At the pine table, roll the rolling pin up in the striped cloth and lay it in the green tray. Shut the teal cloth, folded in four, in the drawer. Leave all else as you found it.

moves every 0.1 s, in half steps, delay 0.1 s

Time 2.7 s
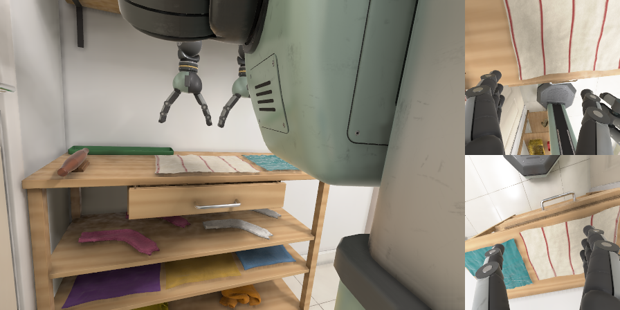C511 R510512442500600499401500484126t500425645i523574647m500574647r477574647e573424403 L462512441501600500599499516126t500576645i523426647m500426647r477426647e435425372

R503498498 L503498498
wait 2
R502500499e496500505 Le502498506
Re497498507
Re497496507 L502500499e500494507
Re497494507 Le500494507
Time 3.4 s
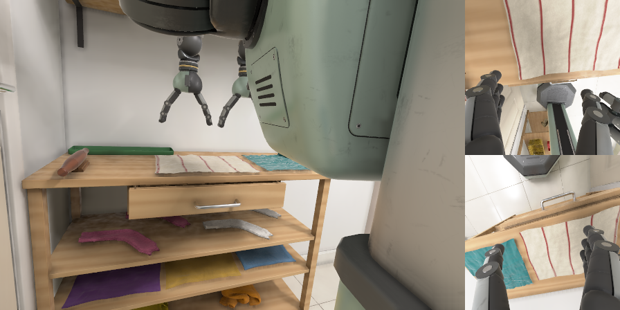C511 R509512442500600499401500484126t500425645i523574647m500574647r477574647e573423404 L463512441501600500599499516126t500576645i523426647m500426647r477426647e435424372

Re498492508 Le498492508
Re498492508 Le499490510
Re498490511 Le499488510
Re498488511 Le498486511
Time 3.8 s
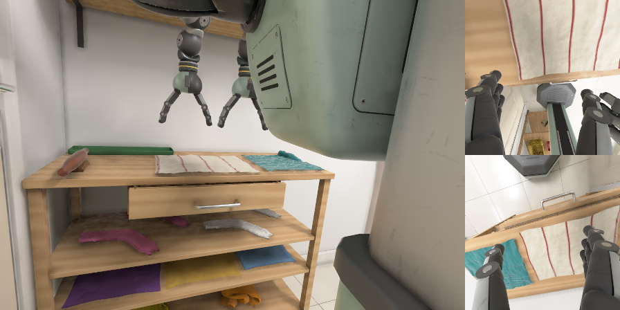C511 R509512442500600499401500484126t500425645i523574647m500574647r477574647e573421405 L462512441501600500599499516126t500576645i523426647m500426647r477426647e434422373

R502500496e498488511 L502500496e498484511
Re495486510 Le499484513
Re495486510 Le499484513
Re495486510 Le499482513
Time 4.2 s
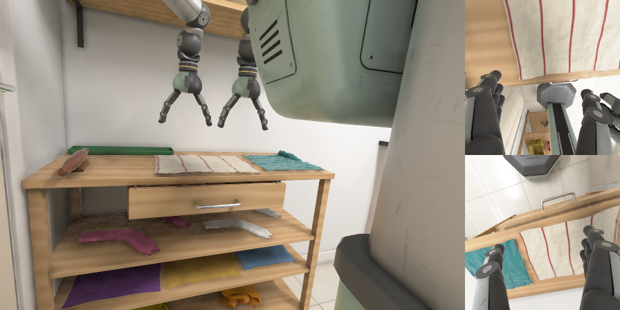C511 R509512442500600499401500484126t500425645i523574647m500574647r477574647e573418407 L462512441501600500599499516126t500576645i523426647m500426647r477426647e433418375

Re495486510 Le501482513
Re495486510 Le501482513
Re495486510 Le501482513
Re494486509 Le501484513
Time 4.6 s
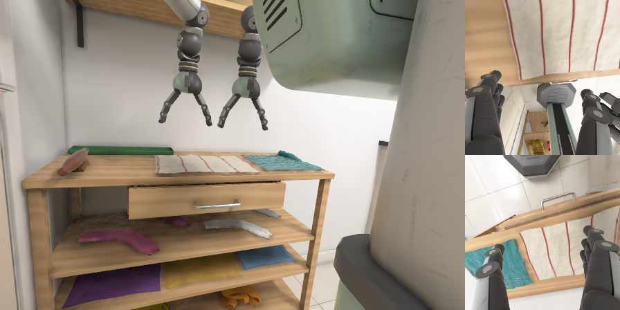C511 R509512442500600499401500484126t500425645i523574647m500574647r477574647e573414410 L462512441501600500599499516126t500576645i523426647m500426647r477426647e432414377

R502498499e493486507 Le501484513
Re493488507 Le503484512
Re493488507 Le503484512
Re493488507 Le504484514
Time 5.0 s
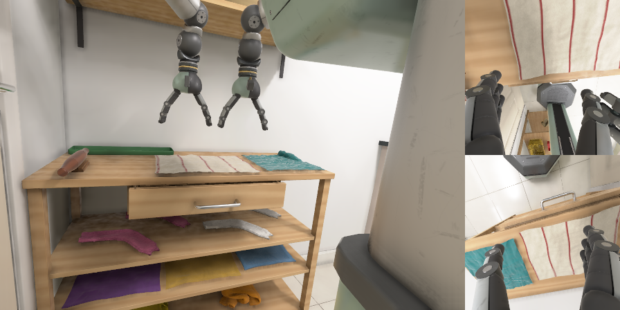C511 R509512442501600499401500484126t500425645i523574647m500574647r477574647e572410411 L462512441501600500599499516126t500576645i523426647m500426647r477426647e432409379

Re493488507 Le504484514
Re492486505 Le506482513
Re490488504 Le506484513
Re490488504 Le506486513
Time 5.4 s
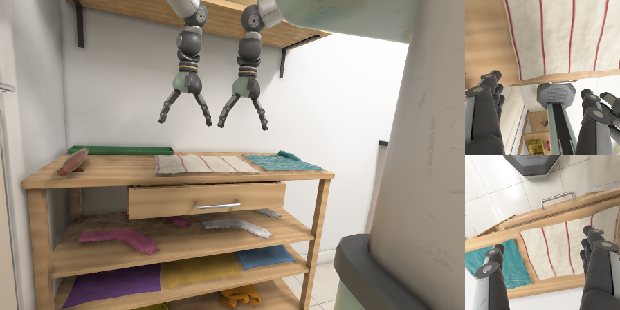C511 R510513442501600499401500484126t500425645i523574647m500574647r477574647e570406413 L462512441501600500599499516126t500576645i523426647m500426647r477426647e432405381

Re490488504 Le506486513
Re492490503 L503496498e507486512
Re492492503 L503496498e506488510
R502496499e494494502 Le506492510
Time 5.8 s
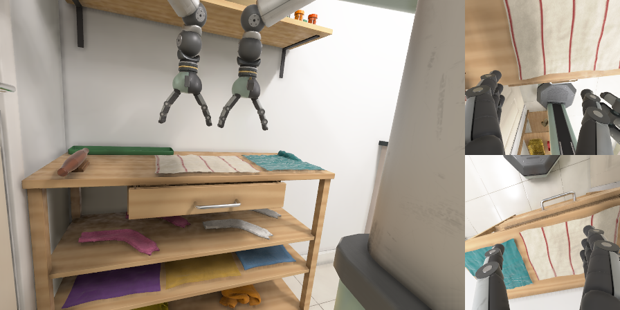C511 R510513442501600499401500484126t500425645i523574647m500574647r477574647e569403414 L462512441501600500599499516126t500576645i523426647m500426647r477426647e433401383

Re493494500
Re494498499 Le507494507
R502496496e496498500 Le506494506
Re496500500 L502494499
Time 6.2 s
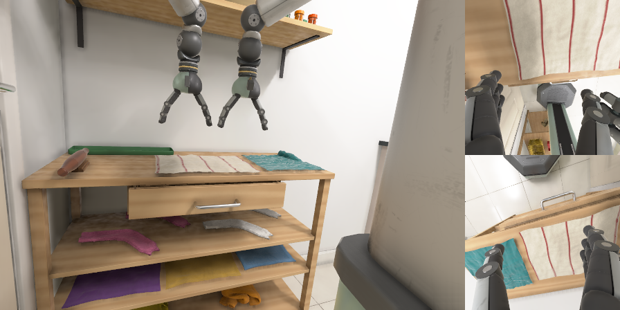C511 R509513442501600499401500484126t500425645i523574647m500574647r477574647e568402414 L463512441501600500599499516126t500576645i523426647m500426647r477426647e433399384

hold
hold
hold
hold
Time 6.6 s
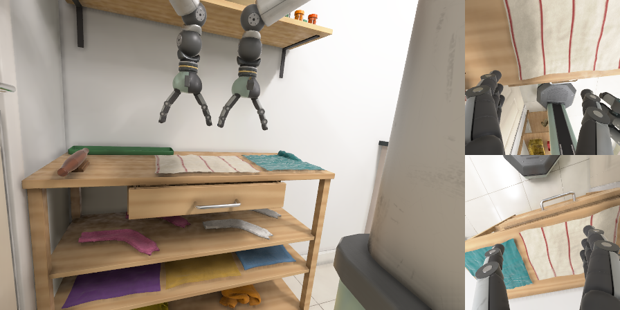C511 R509512442501600499401500484126t500425645i523574647m500574647r477574647e568401414 L462512441501600500599499516126t500576645i523426647m500426647r477426647e434398385

R510502505503504508500t500501500i500499500m500499500r500499500 L503502505512498497500t500499500i500501500m500501500r500501500e482516490
R520506513504508514500t500504500i500496500m500496500r500496500 L504508514525496494500t500495500i500505500m500505500r500505500e456528471
R531514523506512525500t500508500i500492500m500492500r500492500 L507518526542492488500t500492500i500508500m500508500r500508500e433550450
R541520531509516532500t500510500i500490500m500490500r500490500 L511524540558490482500t500490500i500510500m500510500r500510500e422566433
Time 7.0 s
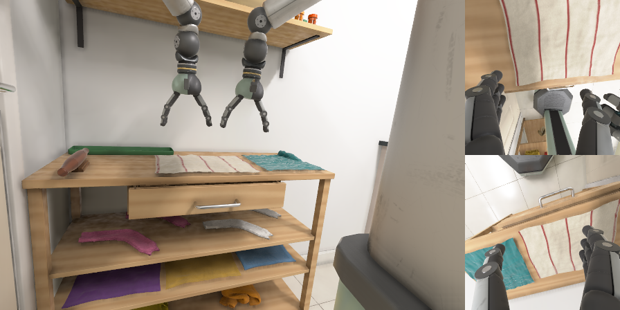C511 R512514444493600501401494488126t500427645i523571647m500571647r477571647e573401416 L463514444504599513598494517126t500573645i523429647m500429647r477429647e429401381

R551524536513520539500t500510500i500489500m500489500r500489500 L509524551566484482500t500490500i500510500m500510500r500510500
R558526539518522543500t500509499i500489499m500489499r500489499e642536512 L509522558568478483500t500491500i500511500m500511500r500511500
R571530538526526545500t500507499i500489499m500489499r500489499 L507522564564472485500t500492500i500511500m500511500r500511500
R578526533533530541500t500506500i500489500m500489500r500489500e655572480 L506516570560468486500t500494500i500511500m500511500r500511500
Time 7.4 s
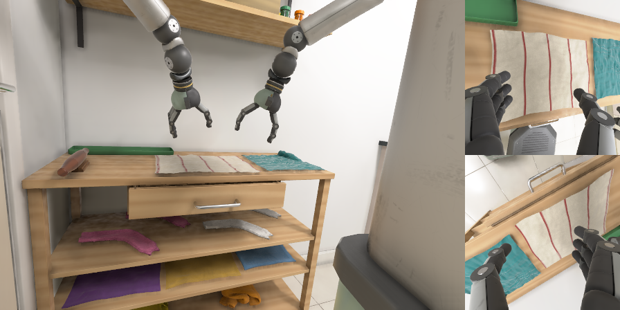C511 R522519453466593516406466500101t500438645i523557647m500557647r477557647e600407420 L464519457511581557593472523102t500562645i523442647m500442647r477442647e415414369

R581520527538536533500t500506500i500490500m500490500r500490500e633572470 L502512582557462490500t500494500i500511500m500511500r500511500
R578512519539540525500t500507500i500489500m500489500r500489500e602568464 L496506588554454492500t500493500i500511500m500511500r500511500
R574502508537544514500t500509500i500488500m500488500r500488500e578566462 L486494590547442496500t500492499i500504500m500504500r500504500
R575496502536552508500t500510500i500488500m500488500r500488500e552556470 L473482588538432500500t500491499i500505500m500505500r500505500
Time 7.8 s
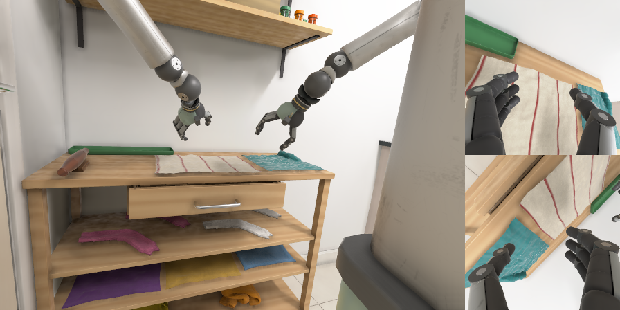C511 R539523459457575550418445512083t500444645i523545646m500545646r477545646e629421415 L463521475492553585581454536083t500555646i523454647m500454647r477454647e420431371

R572490502530558507500t500510500i500488500m500488500r500488500e523544481 L463472566523428507500t500491500i500504500m500504500r500504500
R570486498526562507500t500510500i500494500m500494500r500494500e507536489 L455468541511428510500t500494500i500500499m500500499r500500499
R572480497524568508500t500510500i500495500m500495500r500495500e495540492 L450468510502428506500t500493500i500505500m500505500r500505500
R571480496520570509500t500510500i500496500m500496500r500496500e493550488 L449476480496430498500t500501500i500501500m500501500r500501500
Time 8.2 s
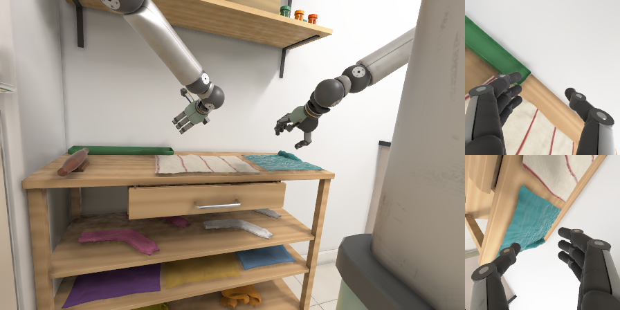C511 R555520460483560578431436534061t500455645i523534647m500534647r477534647e637431409 L453515488447540575556450566072t500547645i523457646m500457646r477457646e437444380

R561482492513566509500t500510500e501562478 L454484453497434488500t500499500i500502500m500502500r500502500
R553486490505560508500t500503500i500499500m500499500r500499500 L460492433501436476500t500498500i500501500m500501500r500501500
R544490487499548506500t500508498i500494499m500494499r500494499 L468502416509438466500t500485498i500507499m500507499r500507499
R535496480491536501500t500502499i500499500m500499500r500499500 L479508407515442457500t500499500i500499500m500499500r500499500
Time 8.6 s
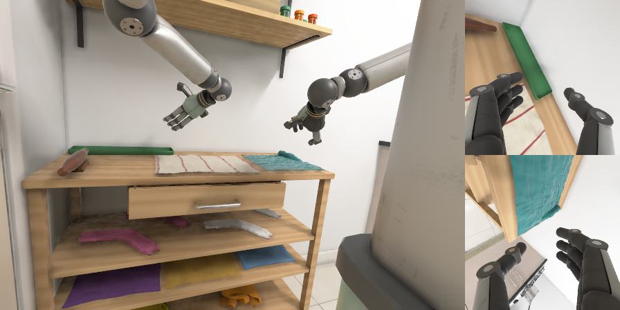C511 R569517459518554582457430556050t500463645i523531647m500531647r477531647e638444404 L443513476424550542511447584068t500545645i523459647m500459647r477459647e444456378

R522500474482524497500t500505500 L488510403522446453500t500499500i500499500m500499500r500499500
R513504468476514496500t500508499i500497500m500497500r500497500 L490510402527446452500
R509508461472504497500t500501500i500501500m500501500r500501500 L491510399528446451500t500502500
R505510456468498499500t500501500 L493510396530446450500
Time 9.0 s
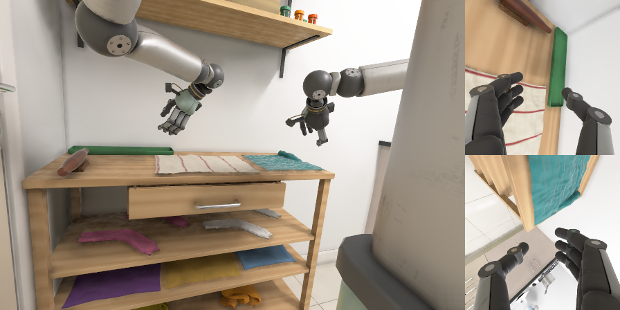C511 R574518452531565569465440572041t500469644i523528646m500528646r477528646e641461391 L440516454433571522458440568064t500542645i523460646m500460646r477460646e440470362

R505510452468494501500 L494508397529450453500
R503510448467490504500 L491506397528452454500e516554395
R503510441468488509500 L489504393525452453500e532554390
R505508437472488515500 L488502394523456454500e555552392
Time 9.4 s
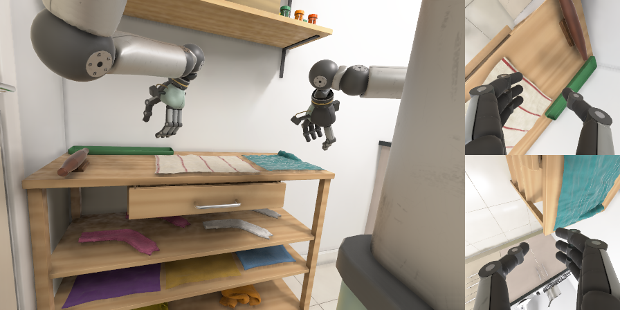C511 R574521441526582552462459583043t500469645i523530646m500530646r477530646e639478372 L438519432456588518418452532065t500542645i523460646m500460646r477460646e442484338

R511506431476494522500 L486500393523456454500
R517502430478500526500 L484498392522458456500
R523498431482510531500e446540378 L482496400518466460500
R525496435485520533500 L481496415514472465500
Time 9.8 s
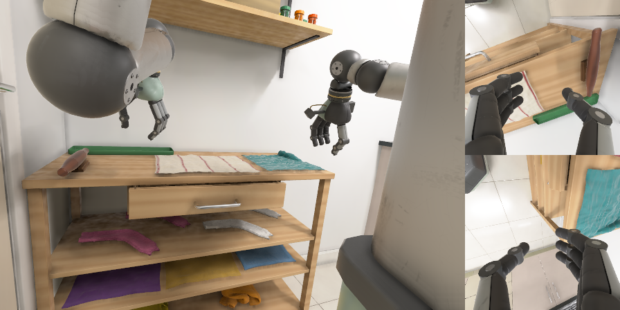C511 R576522426508593536465468588043t500469645i523530646m500530646r477530646e631491345 L435519408482595524402482497065t500543645i523460646m500460646r477460646e460495315

R522496448489522528500 L485498436509478473500
R516496466493516519500 L490498459505486482500
R508498483495508508500 L497498483503494493500
R504498495498504501500
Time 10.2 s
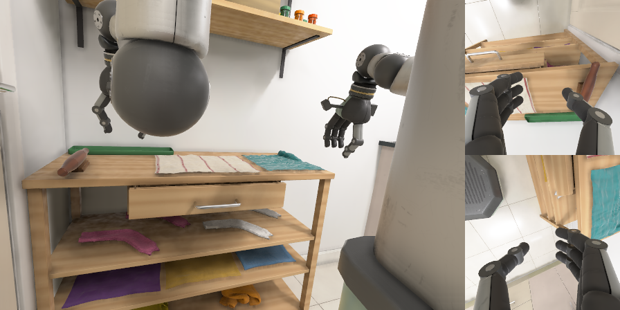C511 R580521416495595529483470594043t500469645i523530646m500530646r477530646e618496324 L433519395496596529402501482065t500543645i523460646m500460646r477460646e481498312

hold
L502498499
L501498497
hold
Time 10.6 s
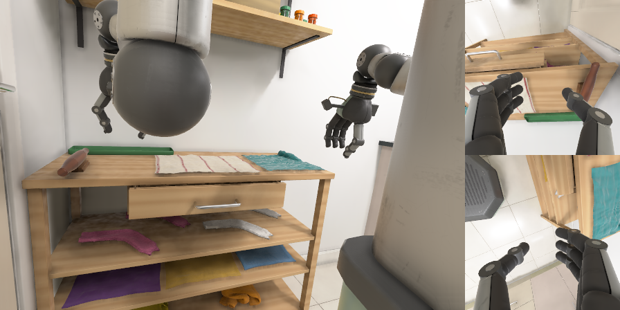C511 R580521416495596529484471594043t500469645i523530646m500530646r477530646e618496324 L433519395495596529402501482065t500543645i523460646m500460646r477460646e481498312

hold
R501498497 L501496497
hold
hold
hold
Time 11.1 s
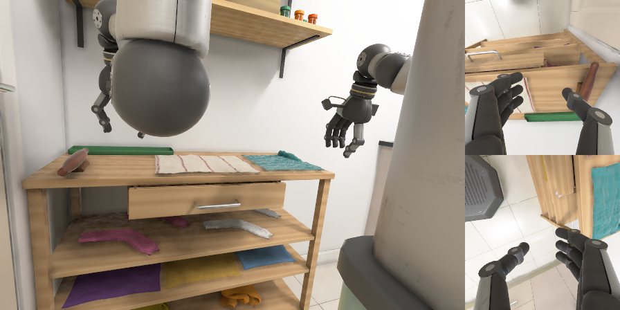C511 R580521416495596529484471594043t500469645i523530646m500530646r477530646e619495324 L433518395495596529402500482065t500543645i523460646m500460646r477460646e481498312

B503500502
B511501506
B524503512
R498500504 B536505519
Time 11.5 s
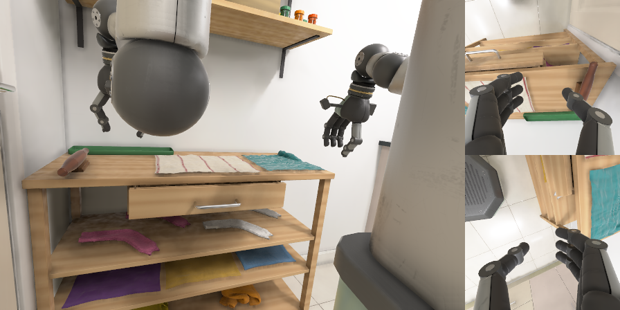C511 R578521418495595529483470594043t500469645i523530646m500530646r477530646e618496326 L431518396495595529402500481065t500543645i523460646m500460646r477460646e481498313

B546507524
B552508528
B555508530
B556508530
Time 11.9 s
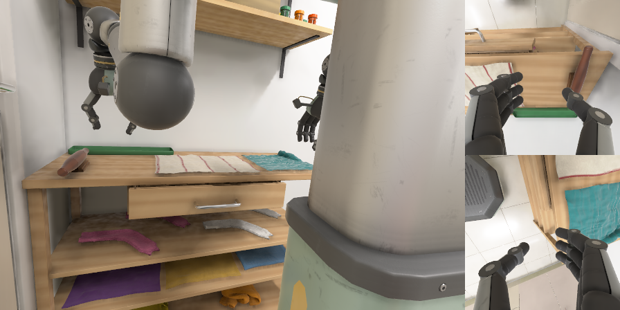C511 R563521442493596528476471593043t500469645i523530646m500530646r477530646e611496349 L418518408493596528404500473065t500543645i523460646m500460646r477460646e474498327

B553508528
B548507526
B541506522
B530504516
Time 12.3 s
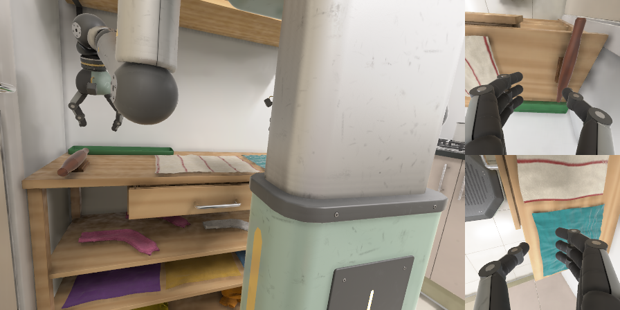C511 R544521465490596527468471590043t500469645i523530646m500530646r477530646e599495377 L402519419490596528406501465065t500543645i523460646m500460646r477460646e465498343

B519503510
hold
hold
hold
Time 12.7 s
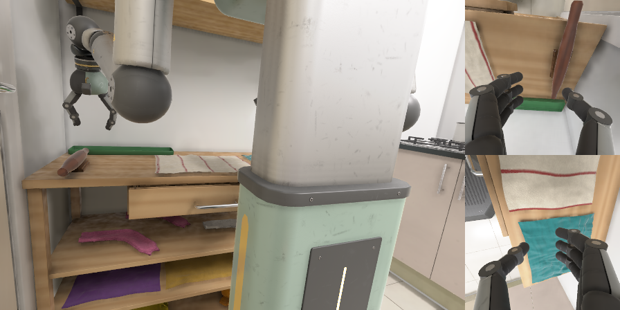C511 R537521471490596527466471589043t500469645i523530646m500530646r477530646e594495388 L397519421490596527407501463065t500543645i523460646m500460646r477460646e461498349

hold
hold
hold
hold
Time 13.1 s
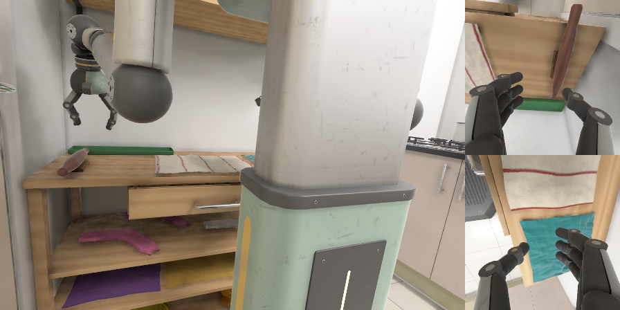C511 R538521470490596527466471589043t500469645i523530646m500530646r477530646e594495387 L397518421490596527407501463065t500543645i523460646m500460646r477460646e461498349

hold
hold
hold
L492506503496500500500
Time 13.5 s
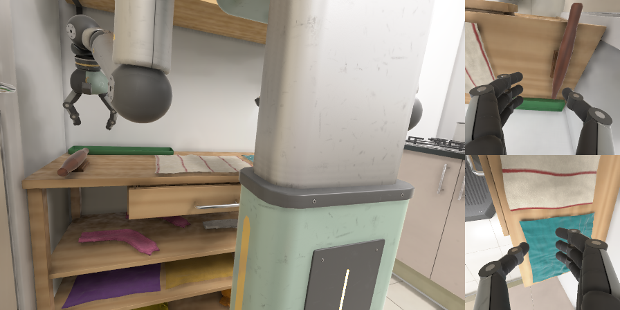C511 R538521470490596527466471589043t500469645i523530646m500530646r477530646e594495387 L397518421490596528407500463065t500543645i523460646m500460646r477460646e461498349

L480516510488500500500
R501498497 L464528518480500498500
L450538522473498498500
R502498496 L446542523471498499500
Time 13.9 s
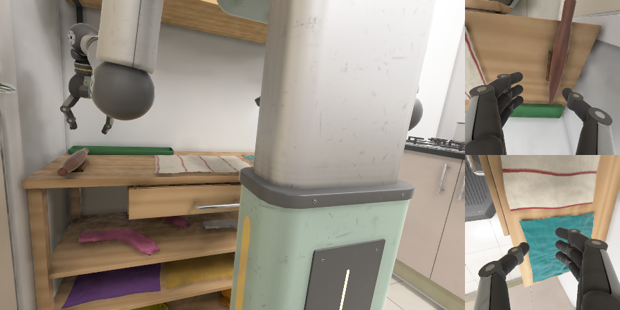C511 R538521470490596527466471589043t500469645i523530646m500530646r477530646e594495387 L392523424490598516407497463065t500543645i523460646m500460646r477460646e453498350

R502498496 L448540523474498500500
L461530517478498499500
R502500496 L478518509486500500500
L490506504
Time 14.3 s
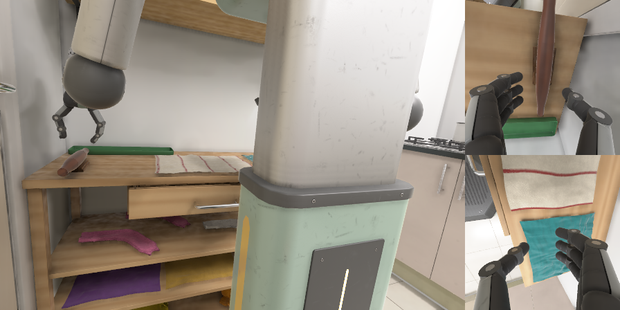C511 R538521470490596527466471589043t500469645i523530646m500530646r477530646e594495387 L382531428491600497408491463065t500543645i523460646m500460646r477460646e437494358

L497500499
hold
R502498499
hold
hold
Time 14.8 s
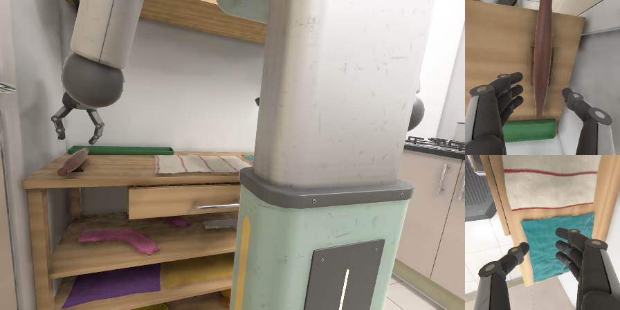C511 R538521470490596527466471589043t500469645i523530646m500530646r477530646e595495387 L381532428491599496408490463065t500543645i523460646m500460646r477460646e436494359

hold
R502500499 L504498500
hold
L502498499
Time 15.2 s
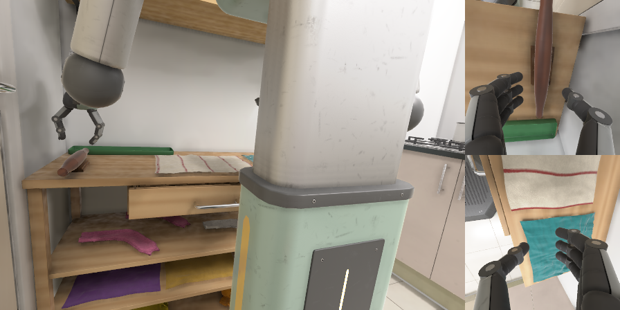C511 R538521470490596527466471589043t500469645i523530646m500530646r477530646e594495387 L381532429491599497408490463065t500543645i523460646m500460646r477460646e436494359

hold
R502498499
L501502497t500497500i500504500m500504500r500504500
L501510497t500495500i500505500m500505500r500505500
L501524497i500505500m500505500r500505500
L499540498500498500500t500495500i500505500m500505500r500505500
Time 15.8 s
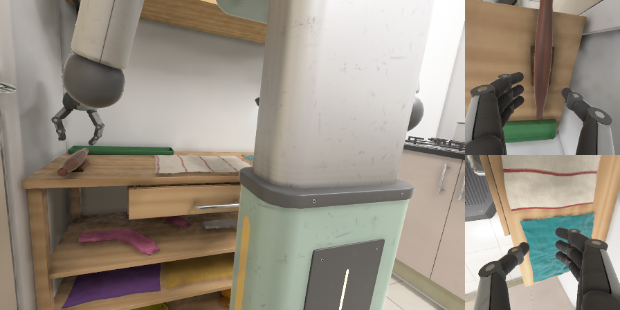C511 R538521470490596527466471589043t500469645i523530646m500530646r477530646e594495387 L381533428491600497408490463061t500541645i523462646m500462646r477462646e436494359

L497550499t500499500i500500501m500500501r500500501
L499552498t500493499i500504500m500504500r500504500
L498544497t500499500i500501500m500501500r500501500
L498528497t500497499i500502499m500502499r500502499
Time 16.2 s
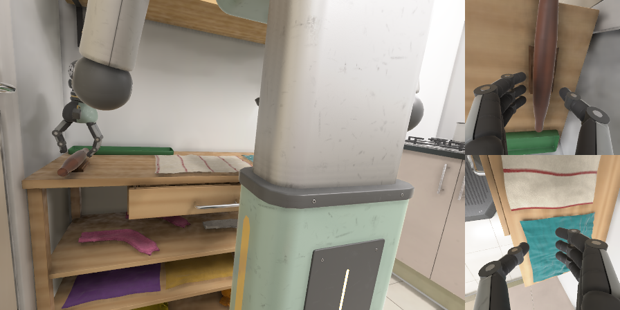C511 R538521470490596527466471589043t500469645i523530646m500530646r477530646e594495387 L380544428491600496408490462055t500537645i523465647m500465647r477465647e440495361

L499514498t500499500i500501500m500501500r500501500
hold
L502500499
hold
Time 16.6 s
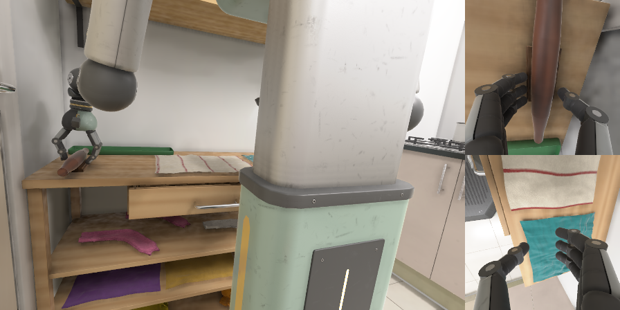C511 R538521470490596527466471589043t500469645i523530646m500530646r477530646e594495387 L380548428491600496408490462050t500534645i523467647m500467647r477467647e441495361

hold
Lt500497500i500504500m500504500r500504500
L502498499500498500500t500494500i500507500m500507500r500507500
Lt500490500i500510500m500510500r500510500
Lt500498500i500501500m500501500r500501500
Lt500491498i500505499m500505499r500505499
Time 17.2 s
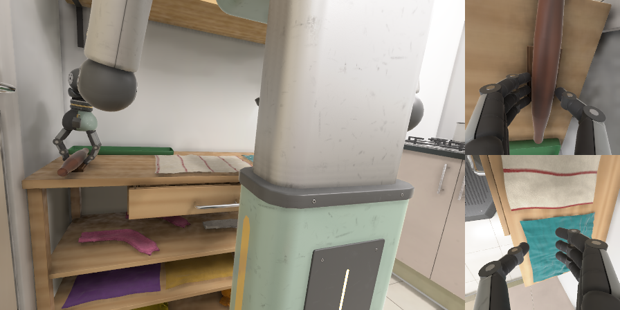C511 R538521470490596527466471589043t500469645i523530646m500530646r477530646e594495387 L380548428491600496408490462037t500529645i523474647m500474647r477474647e441495361

L501498497t500484495i500508498m500508498r500508498
Lt500477493i500513497m500513497r500513497
Lt500480493i500512497
Li500513497m500513497r500512497
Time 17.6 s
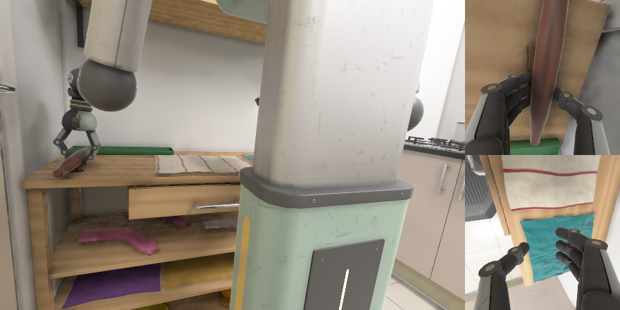C511 R538521470490596527466471589043t500469645i523530646m500530646r477530646e594495387 L380548428491600496408490462031t500524644i523475647m500476646r477476646e441495361

Lt500481493i500514496
hold
hold
L502494499
L502486499
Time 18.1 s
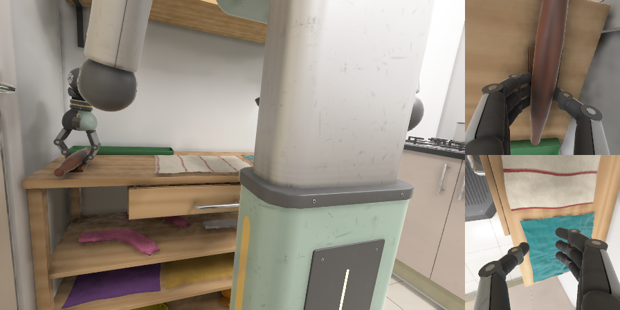C511 R538521470490596527466471589043t500469645i523530646m500530646r477530646e594495387 L380548428491600496408490462030t500524644i523476646m500476646r477477646e441495361

L503472501
L504454500
L514446503500496500500
L530452510502488499500
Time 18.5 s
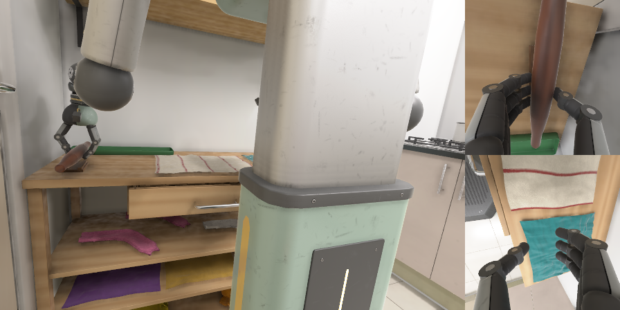C511 R538521470490596527466471589043t500469645i523530646m500530646r477530646e594495387 L380543428491600496408490462029t500524644i523476646m500477646r477478646e440495360

L553466521503478498500r500508497e490498495
L576482530505466497500r500506498e498500497
L595494537508456497500t500484494i500512496m500510496r500503499e507502500
L599498541510452496500t500485495m500510497r500501500e514502503
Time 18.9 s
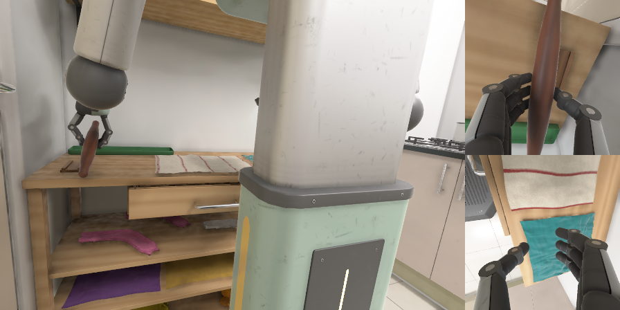C511 R538521470490596527466471589043t500469645i523530646m500530646r477530646e594495387 L391536433492600497416492447027t500523644i523476646m500478646r477482645e438494359

L602500542510452494500m500509497e513502509
L605500542510452494500t500486495e513502513
L602500542508452495500i500511496
L603500544510450496500
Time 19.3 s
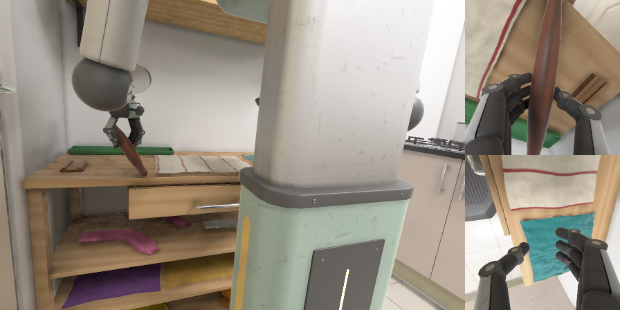C511 R538521470490596527466471589043t500469645i523530646m500530646r477530646e594495387 L413536442495600502440499420027t500523644i523476646m500478646r477481645e441495360

L602500542510450496500
L601498540510452494500
L602498542510452494500
L601500540510452496500
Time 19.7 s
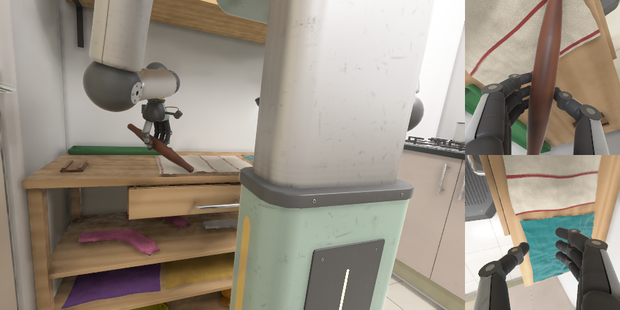C511 R538521470490596527466471589043t500469645i523530646m500530646r477530646e594495387 L435537452496600508473507404027t500523644i523476646m500478646r477481645e443495364

L601500540510452496500e514494545
L604500541510450494500e523494552
L596502539510454494500e532494551
L589506536508458495500
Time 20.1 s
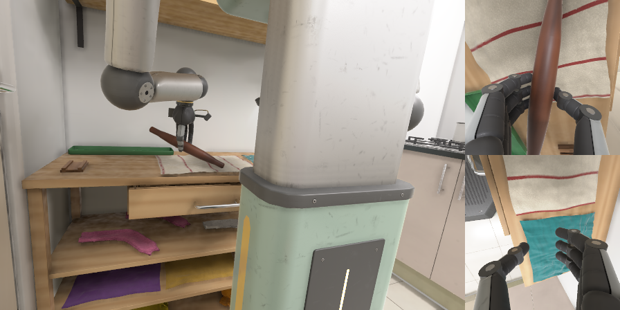C511 R538521470490596527466471589043t500469645i523530646m500530646r477530646e594495387 L457538462495599513510514401027t500523644i523476646m500478646r477481645e446494373

L568514528505468497500
L540526515501480497500
L518534505498492497500
L506538501498498497500
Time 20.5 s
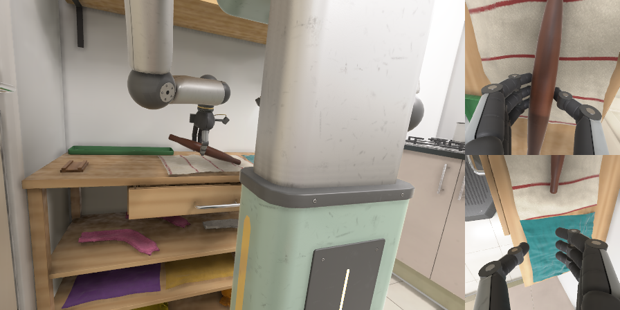C511 R538521470490596527466471589043t500469645i523530646m500530646r477530646e595495387 L472542468494599515534516407027t500523644i523476646m500478646r477481646e456493381

L501536497497500499500
L500526496497500499500t500485495i500511498m500510497r500505498
L499512498
hold
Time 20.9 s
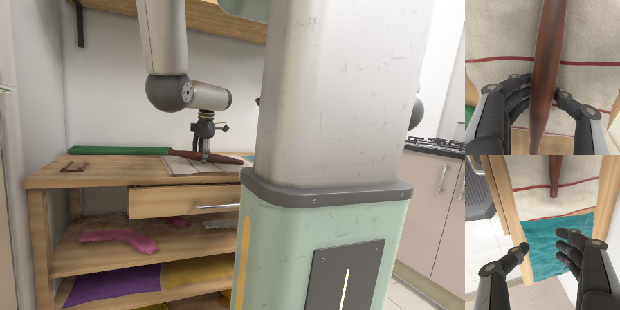C511 R538521470490596527466471589043t500469645i523530646m500530646r477530646e594495387 L473549468496599513535514407027t500523644i523477645m500478646r477479646e465494379

hold
hold
hold
hold
L497496499499500503500
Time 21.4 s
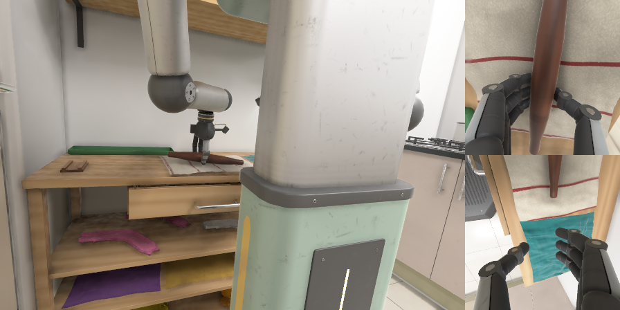C511 R538521470490596527466471589043t500469645i523530646m500530646r477530646e594495387 L473550468496599513535513407027t500523644i523477646m500478646r477479646e466494379

hold
L498498497
hold
hold
R498500497 L499498498500500500500t500489496i500507498m500506498r500504498
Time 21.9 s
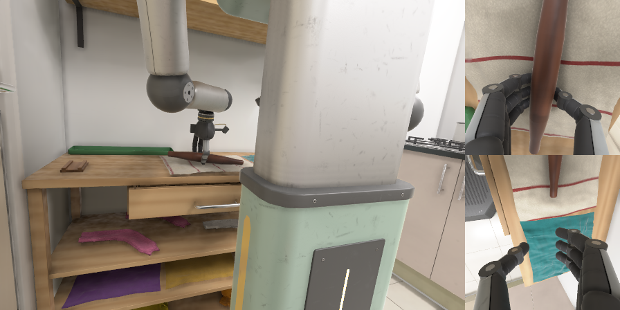C511 R538521470490596527466471589043t500469645i523530646m500530646r477530646e594495387 L473550468495599513535514407027t500523644i523477646m500478646r477479646e465494379

R495502496 Lt500496499i500502499m500502499r500501499
R491504494 Lt500501500i500499500m500499500r500499500
R490504492 L499496498
R486508490 L499488498t500501500i500499500m500499500r500499500
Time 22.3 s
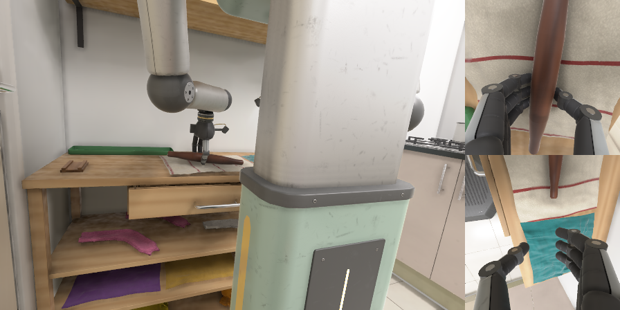C511 R537522470490596527466471589043t500469645i523530646m500530646r477530646e595495387 L473550468496599513535513407029t500524644i523476646m500477646r477478646e465494379

R481512488496500498500 L501478497i500499500m500499500r500499500
R473516487491500496500 L498464494t500502500i500497500m500497500r500497500
R464520485488500496500 L495456489t500505500i500494500m500495500r500492500
R457526480485500495500 L485462469496500498500t500507500m500494500r500491500
